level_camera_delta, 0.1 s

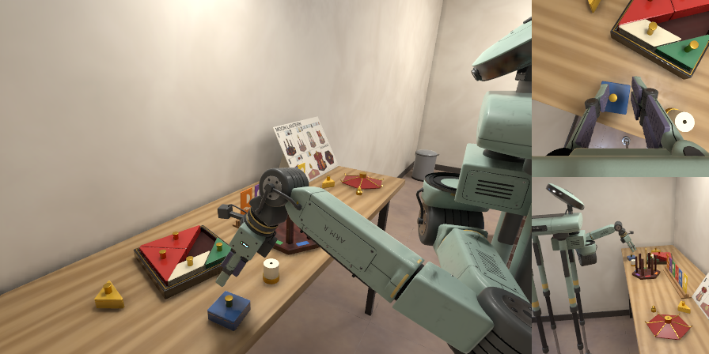R -81 414 539, -47 87 16, 33 1 94, 36. Base. Camera 517, 0 34 94, 100 0 0

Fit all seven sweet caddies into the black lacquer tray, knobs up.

R517508483499490499500 B500500500
